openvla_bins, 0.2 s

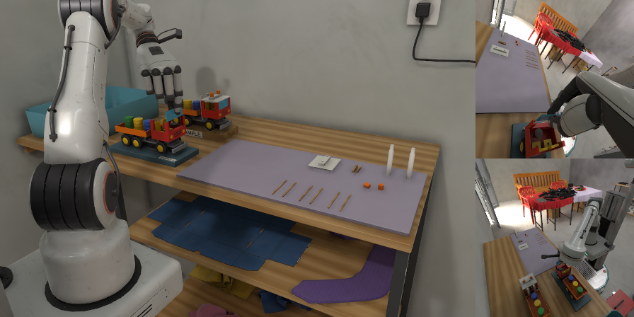R -185 -146 1109, 12 94 31, 45 23 -86, 0, tips 18 57 175, 28 73 178, 9 64 89, -14 61 79, -31 59 72. Base. Camera 465, -3 -92 -40

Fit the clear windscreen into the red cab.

128 129 130 129 130 127 0 128 128 128 128 128 128 128 128 128 128 128 128 128 128 128 128 128 128
